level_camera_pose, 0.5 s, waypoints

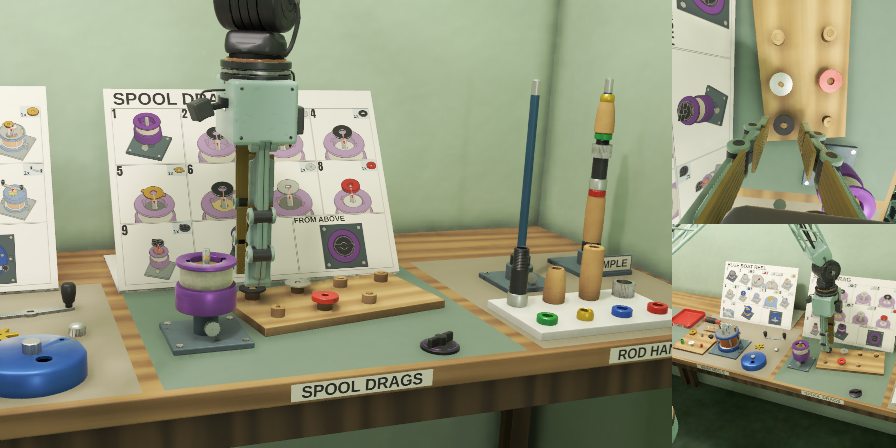R -97 327 1133, 0 100 0, 32 0 -95, 47. Camera 1170, 1 23 97, 100 -4 0
R476582533500600500532500405047

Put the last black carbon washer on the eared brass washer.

R476586533
